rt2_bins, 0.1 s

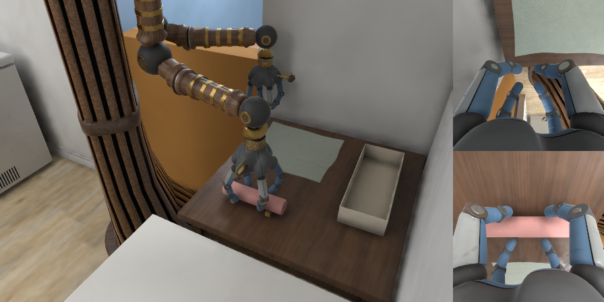R 272 -525 866, 0 1 -100, 3 100 1, 95, tips 0 -57 179, 57 0 179, 0 58 179, -57 0 179. L 474 -93 906, 0 0 -100, -6 -100 0, 44, tips 0 32 179, 32 0 179, 0 -32 179, -32 0 179. Base. Camera -15 -1296 1611, 21 79 -58, 96 -28 -4

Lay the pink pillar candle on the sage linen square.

0 128 128 124 128 128 128 131 128 128 128 128 128 128 128 128 128 128 128 128 128 128 128 128 128 128 197 128 128 128 128 128 128 128 128 128 128 128 128 128 128 128
